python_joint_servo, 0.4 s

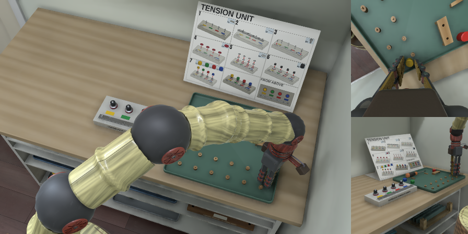R joints 27 27 28 74 0 51 -108, 621 -296 35, 0 0 -100, 99 -15 0, 32. Torso joints 141. Camera 35 -401 1153, 44 35 -83, 60 -80 -3
arm.servo_j([0.467, 0.477, 0.482, 1.294, 0.002, 0.885, -1.892])
arm.gripper.move(0.032)
torso.move(0.141)

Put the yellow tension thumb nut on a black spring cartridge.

arm.servo_j([0.466, 0.476, 0.483, 1.296, 0.002, 0.885, -1.890])
arm.gripper.move(0.017)
